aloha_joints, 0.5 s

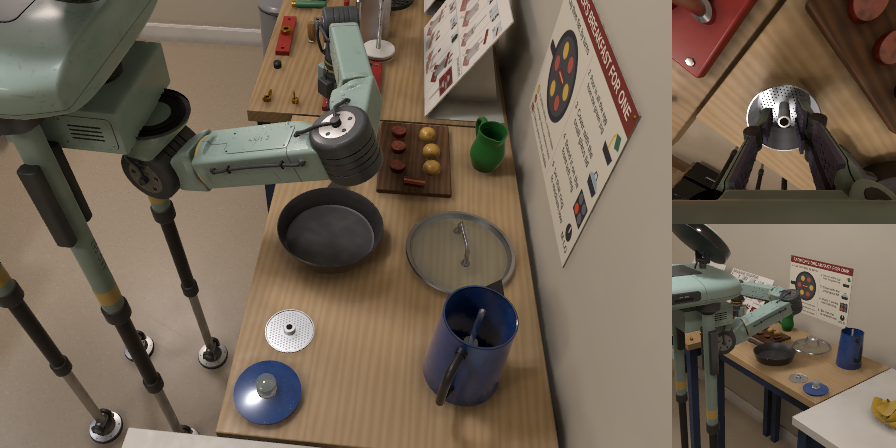R joints 15 109 -82 119 -69 88 57, 502 302 50, 0 0 -100, 74 -67 0, 29. Torso joints 618. Base. Camera 637 -714 868, -9 66 -75, 99 14 1
[0.262, 1.899, -1.428, 2.075, -1.212, 1.533, 0.992, 0.24, 0.618, 0.000, 0.000, 0.000]

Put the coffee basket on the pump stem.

[0.262, 1.897, -1.432, 2.078, -1.217, 1.529, 0.994, 0.00, 0.618, 0.000, 0.000, 0.000]
